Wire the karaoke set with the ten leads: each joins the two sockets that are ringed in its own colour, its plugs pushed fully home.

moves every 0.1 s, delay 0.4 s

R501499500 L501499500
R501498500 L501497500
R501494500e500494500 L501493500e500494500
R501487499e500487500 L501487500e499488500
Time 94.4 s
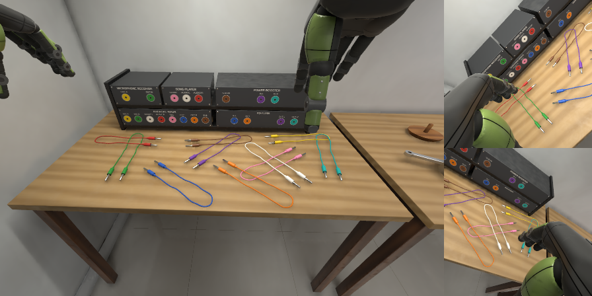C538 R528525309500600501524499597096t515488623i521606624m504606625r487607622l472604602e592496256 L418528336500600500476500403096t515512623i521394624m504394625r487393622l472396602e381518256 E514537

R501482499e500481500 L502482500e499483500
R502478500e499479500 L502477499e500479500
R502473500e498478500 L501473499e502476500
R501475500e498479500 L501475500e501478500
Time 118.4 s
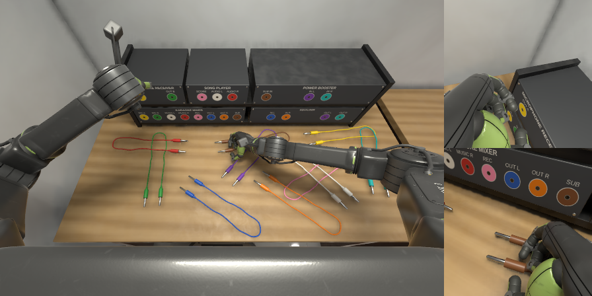C559 R508660344448585491484500599014t517527606i517568608m506543574r490540566l478539560e600590290 L442593359524566572597483483014t517474606i518433608m506457575r490460566l479461560e395585285 E500558

Rm500501500
Rt500505500i501495500
hold
hold
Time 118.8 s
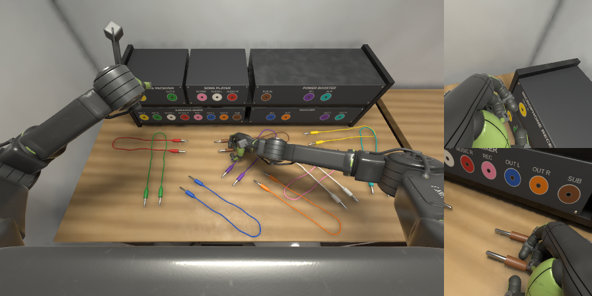C559 R507661344448585492484500599014t517527606i517567608m506543574r490540566l478539560e599592289 L442593359524566572597483483014t517474606i518433608m506457575r490460566l479461560e394585285 E500558

Ri500495500
Ri500495500
Rt499502500i500495500
Rt500503500i501495500
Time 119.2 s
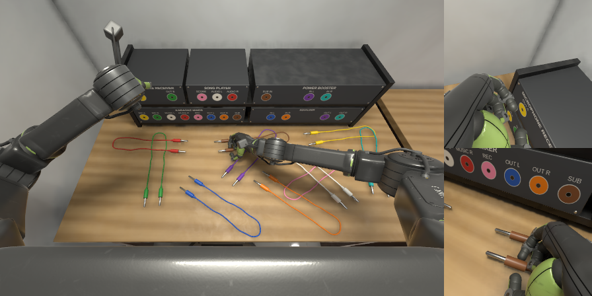C559 R507661344448585492484500599008t518530606i518564608m506544574r490540566l478539560e599592289 L442593359524566571597483483014t517474606i518433608m506457575r490460566l479461560e394585285 E500558

Rt500503500i501495500
Rt500499500i500499500
Rt500503498i500497498m500500499r500500499l501500499 L500499499
Rt500504498i500495497m500500497r500500497l501500497
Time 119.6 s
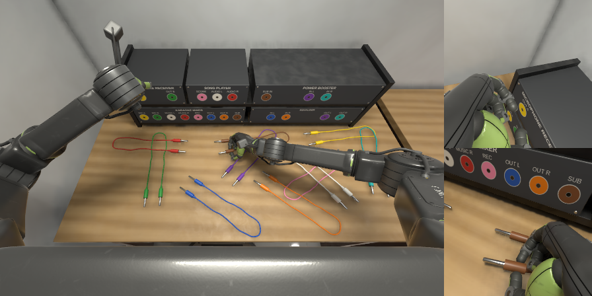C559 R507661344448585492484500599004t518532606i518559608m506544574r490540566l478539560e599592289 L442593359524566572597483483014t517474606i518433608m506457575r490460566l479461560e395585285 E500558

hold
Ri501496498m500500497r500500497
Rm500500497r500500497l501500497
Rm500500497
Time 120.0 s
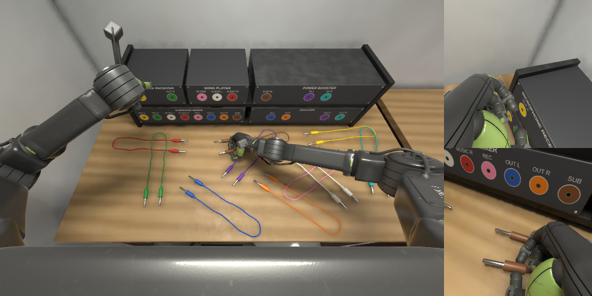C559 R507661344448585492484500599003t518533606i518557608m506544574r490540566l479539559e599592289 L442593359524566572597483483014t517474606i518433608m506457575r490460566l479461560e394585285 E500558

Rm500500497r500500497
Rm500500497r500501497l500501498
R500499499t501511494i502489494r500501498l500501499
R500497499t502522487i504480486
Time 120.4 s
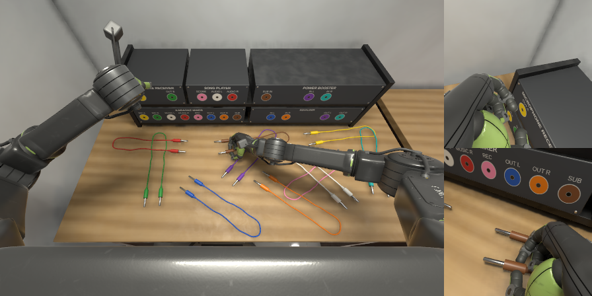C559 R507661344448585492484500599002t518534606i519557608m506544570r490540562l479539556e599592289 L442593359524566572597483483014t517474606i518433608m506457575r490460566l479461560e394585285 E500558

R500490499t504527482i506475481m500500498r500501499l500501499
R501482500500501501500t503524485i504478485m500500497r500501498l500501498
R504470500500502502500t502519488i504482488r500501497
R507458499499503503500t501515491i503486491m500500497l500501498
R510448498499503504500m500501498r500501498
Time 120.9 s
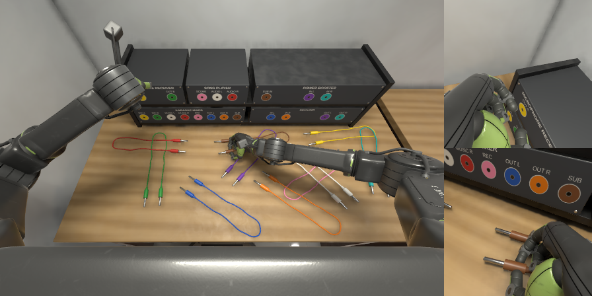C559 R508661344448585492484500599001t518534606i519556607m506544566r490540559l479540554e599592289 L441593359524566571597483483014t517474606i518433608m506457575r490460566l479461560e394585285 E500558

R511441498500503505500t502517490i504484490m500501499
R512438498500504506500r499502499
R512438498499504506500t502520487i504482487
R512438498499504506500t503523485i505479485e518467495
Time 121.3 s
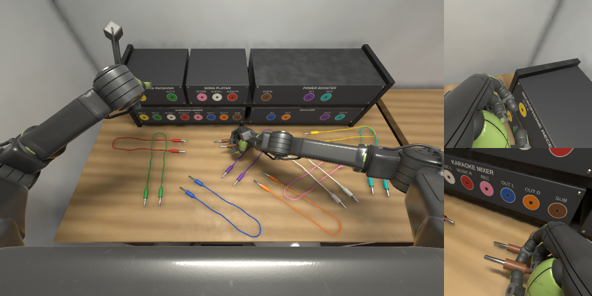C559 R509649344445583493487500599000t518535606i519556608m506544563r490541557l478541551e604586288 L442593359524566572597483483014t517474606i518433608m506457575r490460566l479461560e394585285 E500558

R512438498500504505500t503526482i505477482
R512439498500503505500t504528479i506475479
R512438498500503506500t504530476i507473476
R512438498500504506500t504529478i506474478
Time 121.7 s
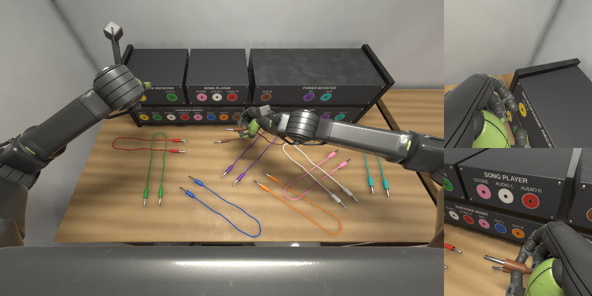C559 R513626344439579496492500600001t518535606i519556607m506545562r490543555l478542551e614574286 L441593359524566572597483483014t517474606i518433608m506457575r490460566l479461560e394585285 E500558

R511438498500504505500t503525482i505476482m500500499r500501499l500500499
R511438498500504505500t503521486i504479486m500501498r500501498l500501498
R512438498500504505500t503517489i504483489l500501499e507476492
R512438498500504506500t503520487i504480487m500501500r499500500e505477493 Le500500500
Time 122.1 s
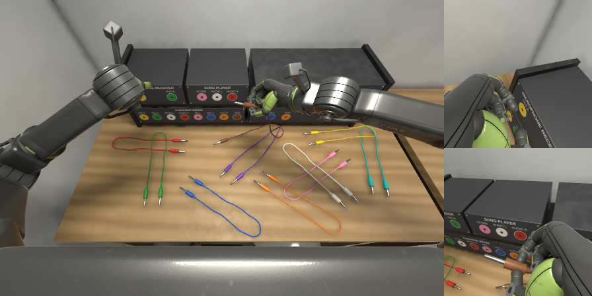C559 R519595344432573500499500600000t518536606i519556607m506545562r490543555l478542551e621561282 L441593359524566572597483483014t517474606i518433608m506457575r490460566l479461560e394585285 E500558

R512438499500504506500t502517490i503483490m500500501l500500501e502479495
R512439498500504505500t502515491i503486491r500500501
R512438498501504505500m500499501l501499501
R511438498501504505500
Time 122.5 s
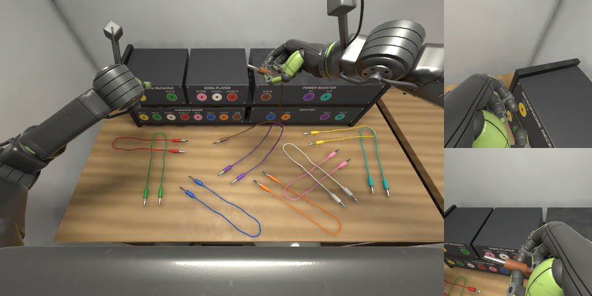C559 R524568343427568504505500600001t518535606i519556607m506546561r490544554l478543549e624551278 L441593359524566572597483483014t517474606i518433608m506457575r490460566l479461560e394585285 E500558

R511439498501503506500
R504445497500502506500
R491455494500500507500t502518489i503483488
R473469491499496509500t503521487i505480486e489488514
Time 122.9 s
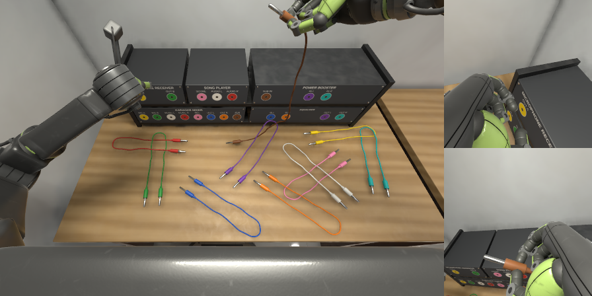C559 R529544343422562509511500599001t518535606i519556608m506546561r489544555l477543550e625543276 L441593359524566572597483483014t517474606i518433608m506457575r490460566l479461560e394585285 E500558

R455484488499492512500t503524484i505478483e486493518
R442494485498489513500t504527481i506476480e482498524
R437500484498488513500t505529478i507474478e477503529
R436499484498487514500t504526481i506476481e473503530
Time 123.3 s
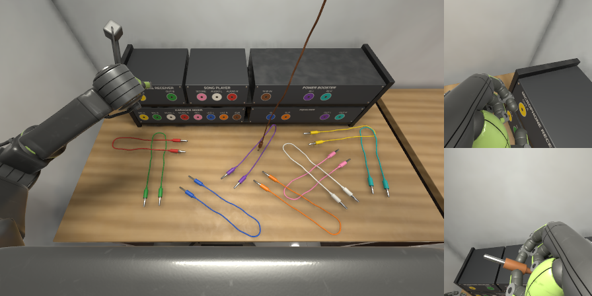C559 R531516342416554511514501599001t518535606i519556607m506545562r490544555l478542550e622536279 L441593359524566572597483483014t517474606i518433608m506457575r490460566l479461560e394585285 E500558

R436500483498487514500t505528479i507474478
R436499483498487514500t504529478i507473477
R436500483498487514500t504529477
R437500483498488514500
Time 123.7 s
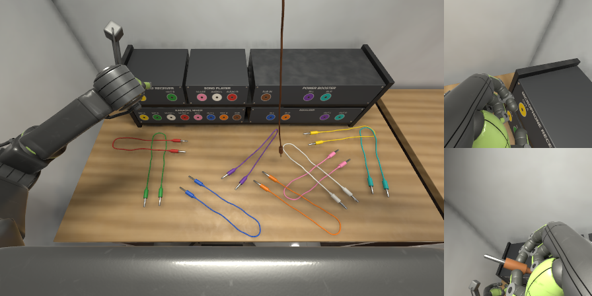C559 R507512335407537497499505600000t518535606i519556607m506545562r490544555l478542550e614534289 L441593359524566572597483483014t517474606i518433608m506457575r490460566l479461560e394585285 E500558

R437499483498488514500i507472476
R438500483498488514500
R439501484498489513500
R451507488499493510500
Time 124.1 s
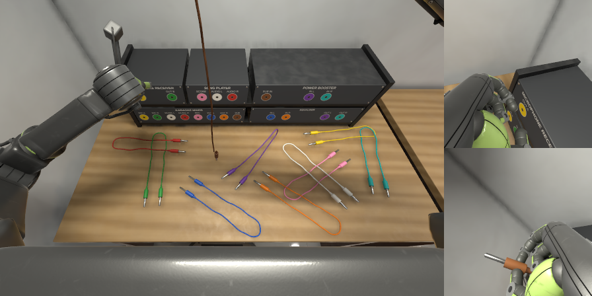C559 R479511327404517476477507597000t518536606i519556607m506545562r490544555l478542550e598537303 L441593359524566572597483483014t517474606i518433608m506457575r490460566l479461560e394585285 E500558

R470517493500500504500
R495530500500508498500
R517542506500516492500t505527480i507473478
R530549510500521488500t504524483i506476481m500500499l500500499
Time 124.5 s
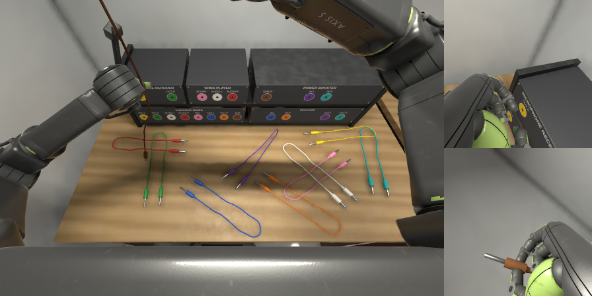C559 R452511319409497458458503591000t518536605i519557607m506545562r490544555l478542550e574546314 L442593359524566571597483483014t517474606i518433608m506457575r490460566l479461560e395585285 E500558

R532551511499522486500t503520487i505479485m500501498r500501498l500501499
R531553511498522485500t502518489i504481487m500501499r500500499
R531553511497522485500t503521486i505478485e514512494
R532553511495522486500t504524483i506476482m500499501r500500501l501499501e512511494
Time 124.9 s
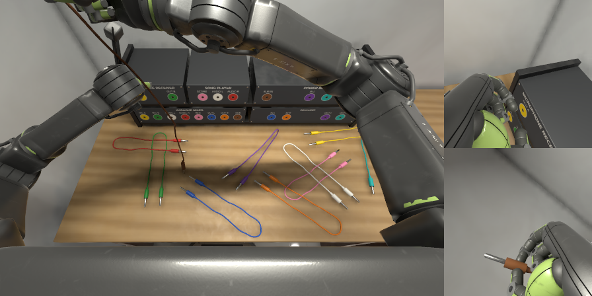C559 R447524320405499468468505594000t518536605i519557607m506545562r490544555l478542550e568560315 L442593359524566572597483483014t517474606i518433608m506457575r490460566l479461560e395585285 E500558

R532553511493522487500t504527480i506474479m500499502r500500501
R532553511492522488500t505529477i507473476
R532553511491522488500
R532553511490523488500
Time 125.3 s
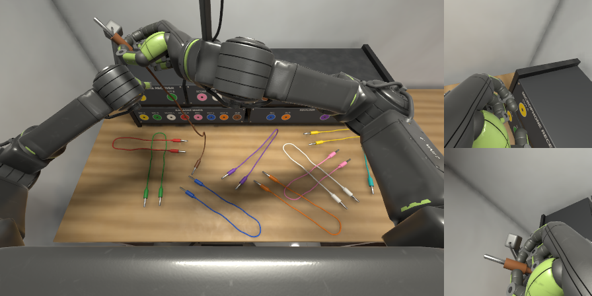C559 R458545325401516496497510599001t518535606i519556607m506546561r490544554l478543549e575568312 L442593359524566572597483483014t517474606i518433608m506457575r490460566l479461560e394585285 E500558

R532554511489523488500t504529478e497511497
R531554510489522489500e499500501
R531553511489522490500e499485506
R532551512488522491500e498478508
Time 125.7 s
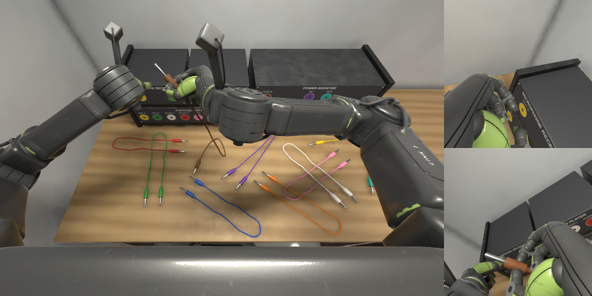C559 R473572333411536527536519591000t518536605i519557607m506545563r490544555l478542550e577575309 L442593359524566571597483483014t517474606i518433608m506457575r490460566l479461560e395585285 E500558

R532551512487523493500e496481507
R531552511486523495500e494482507
R531551511486522497500e494484506
R531550511486522498500e497500501
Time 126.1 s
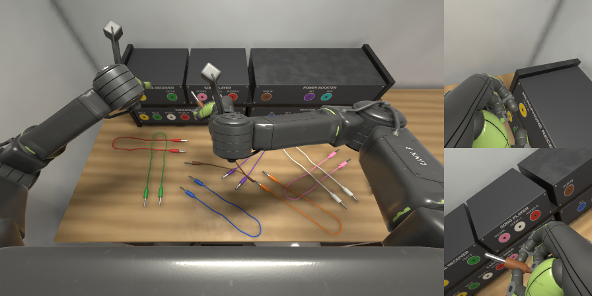C559 R485593338428553545563524573000t518536605i519557607m506545563r490544555l478542550e577575309 L442593359524566572597483483014t517474606i518433608m506457575r490460566l479461560e395585285 E500558

R531550511486522499500
R527547512487520500500
R522538515490516501500
R515526515493510501500
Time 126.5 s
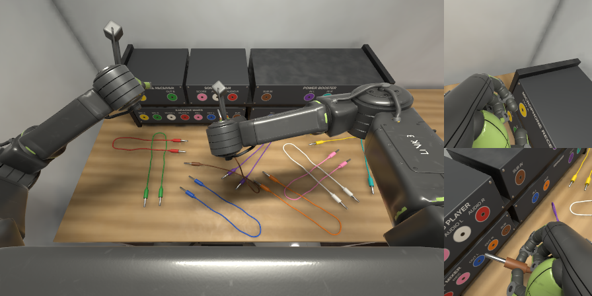C559 R501620345453570554587530538000t518537605i519557607m506545563r490544555l478542550e575568312 L442593359524566571597483483014t517474606i518433608m506457575r490460566l479461560e395585285 E500558

R507513512
R502505507499501500500
Rt504525482i506474480m500500499
R501499500t503521486i505477484m500501498r500501498l500501499
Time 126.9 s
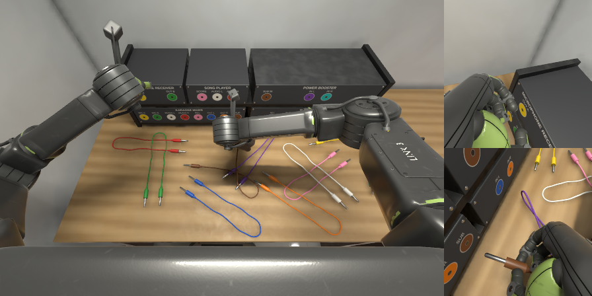C559 R513641351469580551594534505000t518537605i519557607m506545563r490544555l478542550e574575310 L442593359524566571597483483014t517474606i518433608m506457575r490460566l479461560e395585285 E500558

Rt503518489i505480487
Rt502514492i503484490
Rt502513493i503485491r499500500
Rm500499501l500499501
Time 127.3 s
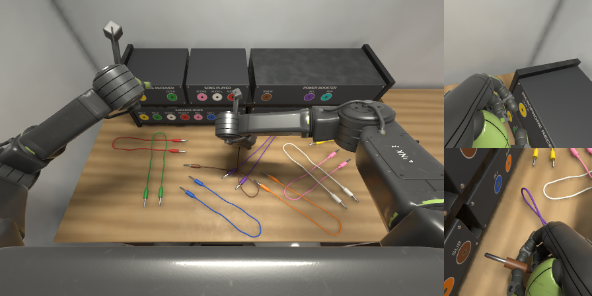C559 R515646355470582550594534500000t518537605i519557607m506545563r490544555l478542550e573577310 L442593359524566572597483483014t517474606i518433608m506457575r490460566l479461560e395585285 E500558

R499499502498500500500
R498499506495500500500r500500501
R498499510493500500500
R499500511492500500500
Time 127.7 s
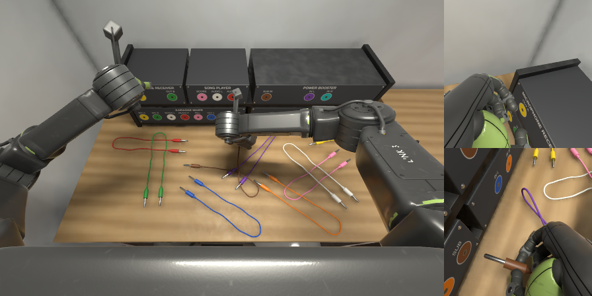C559 R515645355470582550594534500001t518535606i519557607m506546561r490544554l478543549e573577310 L442593359524566572597483483014t517474606i518433608m506457575r490460566l479461560e395585285 E500558

R499500509494500501500
R500499506
R501498502499500500500
R501498500
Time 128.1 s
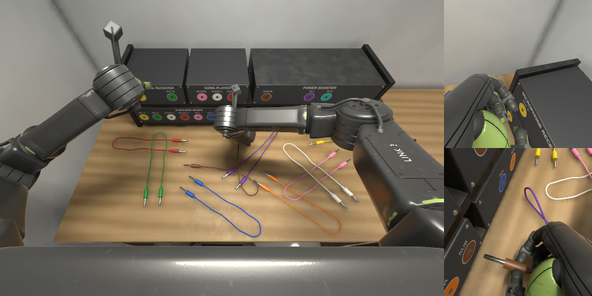C559 R514646357471585544594534498001t518535606i519556607m506545562r490544555l477542550e571576310 L442593359524566572597483483014t517474606i518433608m506457575r490460566l479461560e395585285 E500558

hold
hold
R501499501
R501499502499500500500
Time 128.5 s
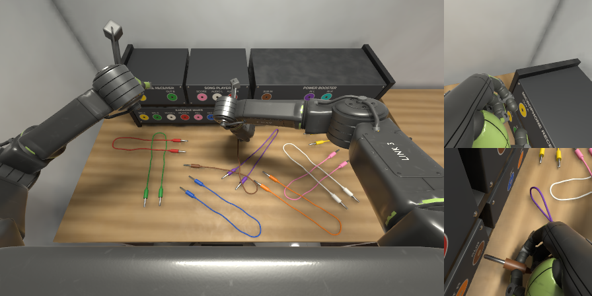C559 R514646360470587539594534495001t518535606i519556607m506545562r490544555l477542550e569575311 L442593359524566572597483483014t517474606i518433608m506457575r490460566l479461560e395585285 E500558

R501498505498500500500
R501498507498500500500
R501499508
R501499508
R500498508
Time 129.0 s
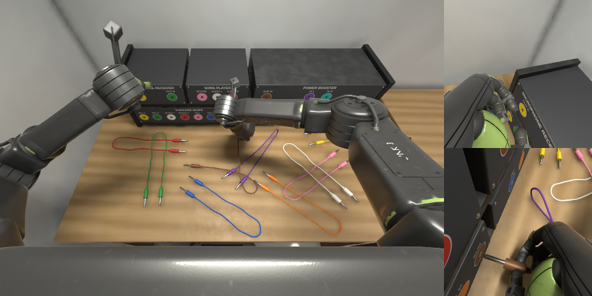C559 R514646361470587538594534495001t518535606i519556607m506545562r490544555l477542550e569575311 L442593359524566572597483483014t517474606i518433608m506457575r490460566l479461560e395585285 E500558

R500498507
R500498507t503518490i504482488m500500501r500499500l501500501
R500498507t503521488i504480486
Rt504523485i505477483
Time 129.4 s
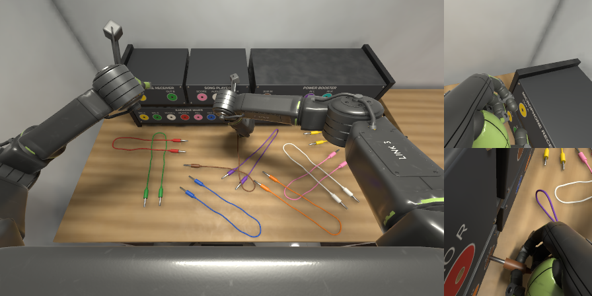C559 R514646364471588537594534494001t518535606i519556607m506545562r490544555l477542550e567575311 L442593359524566571597483483014t517474606i518433608m506457575r490460566l479461560e395585285 E500558

Rt504526482i506475480
Rt505528480i507473477
Rt505529478i507472475
hold
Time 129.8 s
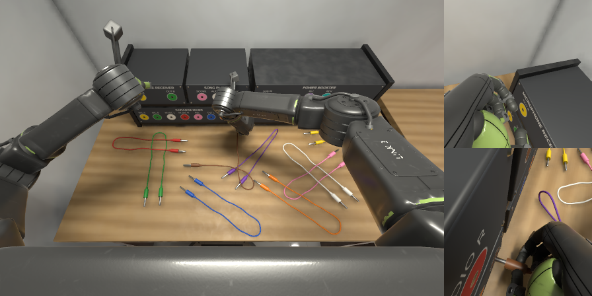C559 R514646367471588537594534494001t518535606i519557607m506545562r490543556l478542551e565575312 L441593359524566572597483483014t517474606i518433608m506457575r490460566l479461560e395585285 E500558

R501498503501501500500
R501498505503501500500
R501498508505502500500
R501497510506502501500t506527480
R501497511506502501500
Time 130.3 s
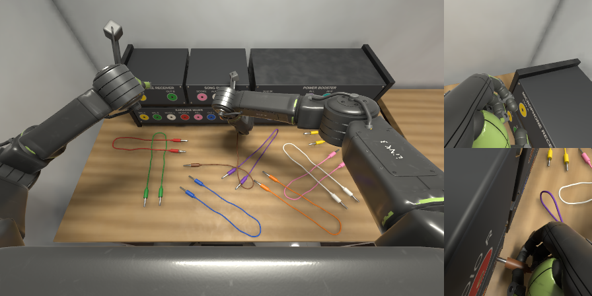C559 R514646367471588537594534494000t517537605i518557607m506545563r490543556l478542551e565575312 L442593359524566572597483483014t517474606i518433608m506457575r490460566l479461560e395585285 E500558

R501497511505501500500
Rt507526479i507470477
hold
hold
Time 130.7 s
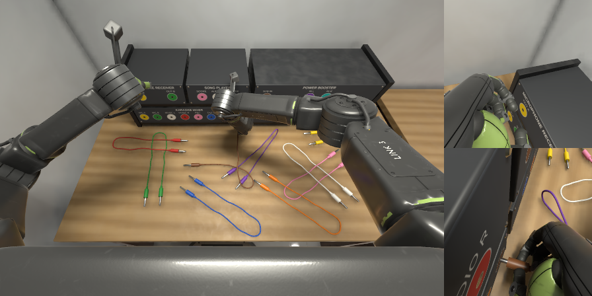C558 R513646369471586542594534494000t516538605i518559607m506545563r490543556l478542551e564575312 L442593359524566572597483483014t517474606i518433608m506457575r490460566l479461560e395585286 E500558

hold
R501496505
R501497508501500500500
R501497510
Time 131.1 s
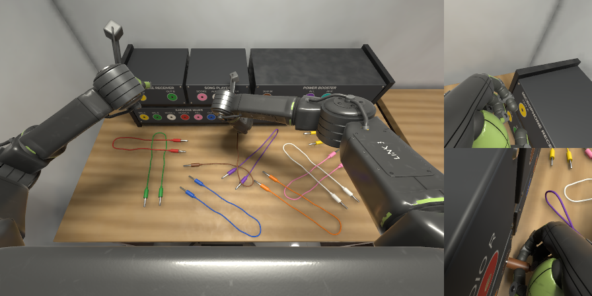C559 R513646370472585545594534494000t515538605i518559607m506545563r490543556l478542551e564576312 L442593359524566571597483483014t517474606i518433608m506457575r490460566l479461560e395585285 E500558

R501496511
R502496512
R502497512
hold
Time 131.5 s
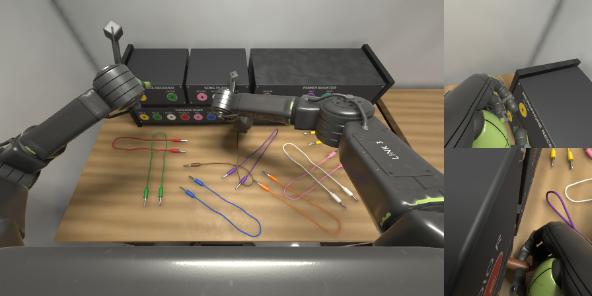C559 R513646371472585545594534494000t515538604i518559607m506545563r490543556l478542551e563575312 L442593359524566572597483483014t517474606i518433608m506457575r490460566l479461560e395585285 E500558

hold
hold
R501498504t508521486i506474483 L511500496e504498505
R500499500t503509496i502488495 L521500492e510497511
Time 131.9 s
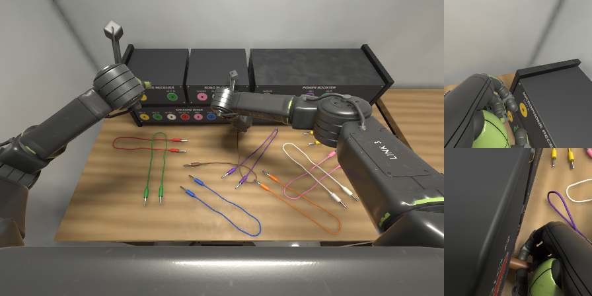C558 R513646373472585545594534494000t513539603i518560607m506545563r490543556l478542551e562576313 L442593360524566572597483483014t517474606i518433608m506457575r490460566l479461560e395585286 E500558

R500499499t500499500i500500501 L527499489e514495516
Rt499497500i500502500 L530498487e509479522
Rt499496500i499504499 L531498486e506457528
R500499499499500500500t501489502i499508499m500499505r500499502l500500502 L528498486499500500500e507448528
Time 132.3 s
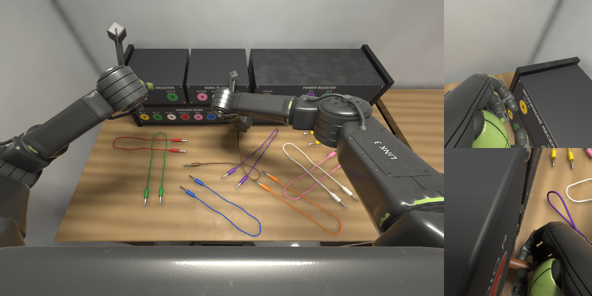C558 R513647372472584546594534493000t513539604i518559607m506545563r490543556l478542551e562576313 L445593358524566572597483483014t517474606i518433608m506457575r490460566l479461560e396585287 E500558

Rt503489502i499509499m500499506r500498506l501498505 L526498486e512454524
R501498497t504493502i499505500r500499505l500499503 L522498487e513466518
R501498497i500500501m500500504r500499503l501498505 L513499493e509481510
R502496495t502500501m500500506r500498504l501499504
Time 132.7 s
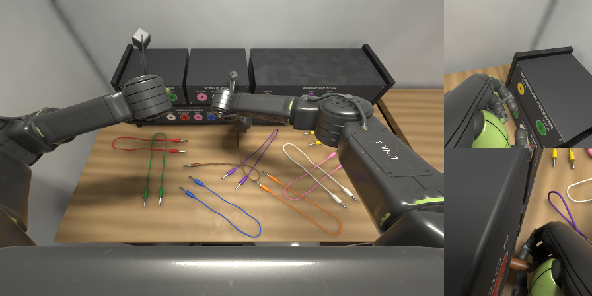C559 R513646372472584546594534494004t512535604i518563607m506545563r490543556l478542551e563575312 L457593352524565572597483483014t517474606i518433608m506457575r490460566l479461560e400575295 E500558

R503489491 L500499499
R505484485
R505483473r500500502l500500501
R504484461
